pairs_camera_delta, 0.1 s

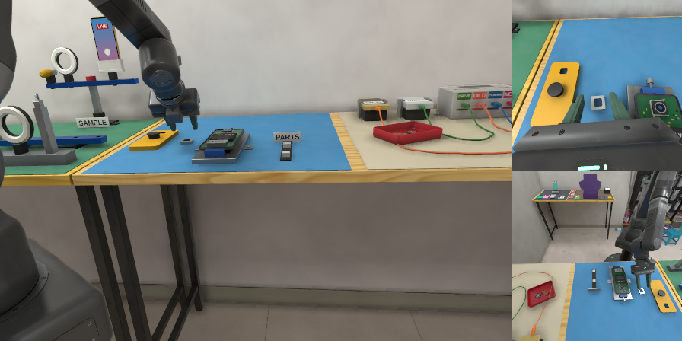R -188 -119 893, 3 42 91, 100 -6 0, 47. Camera 1100, -6 -94 -35

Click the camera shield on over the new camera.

position x=+0 y=+2 z=+0 rotation rx=+0.1 ry=+0.0 rz=+0.0
